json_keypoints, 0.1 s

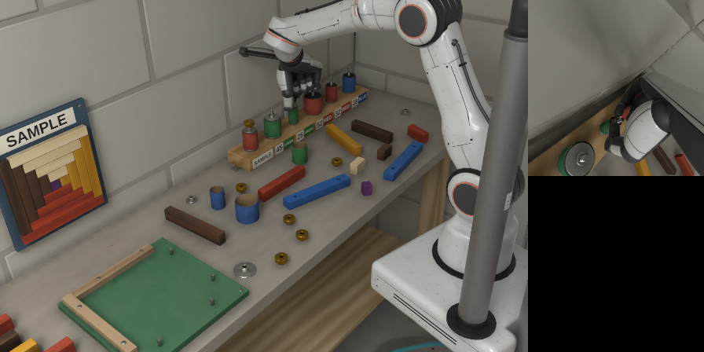R 714 -13 87, 0 0 -100, 61 -79 0, 5, tips 24 46 154, 26 84 156, 10 62 97, -14 58 86, -31 57 78. Base. Camera -517 894 832, 71 -46 -54, -57 -82 -5
{"arm": {"points": [713.9, -13.0, 206.8, 706.1, -3.3, 86.8, 721.6, -23.4, 86.9], "thumb": [24.4, 46.3, 154.2], "index": [25.8, 84.4, 156.3], "middle": [9.5, 61.8, 97.0], "ring": [-14.1, 58.2, 86.3], "little": [-30.7, 57.1, 77.8]}, "base": [0.0, 0.0, 0.000]}

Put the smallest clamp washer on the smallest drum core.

{"arm": {"points": [713.9, -12.9, 206.7, 705.4, -2.2, 86.7, 722.3, -24.2, 86.7], "thumb": [24.4, 44.6, 154.5], "index": [25.9, 85.6, 156.4], "middle": [9.4, 61.9, 96.4], "ring": [-14.3, 58.1, 86.5], "little": [-30.3, 57.3, 77.0]}}
